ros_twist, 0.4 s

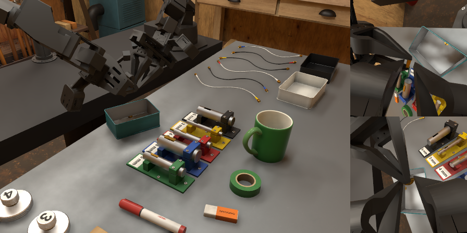R 358 -79 122, 0 71 -70, 97 -16 -16, 20. L 363 -61 127, 3 -68 -73, 1 73 -68, 18. Camera 885 -531 476, -55 64 -54, 76 65 1

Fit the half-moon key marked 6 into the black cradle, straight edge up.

right_twist: {linear: {x: 0.000, y: 0.000, z: 0.000}, angular: {x: 0.00, y: 0.00, z: 0.00}}
right_gripper: {position: 0.017}
left_twist: {linear: {x: 0.001, y: -0.005, z: 0.002}, angular: {x: -0.02, y: -0.02, z: 0.00}}
left_gripper: {position: 0.018}
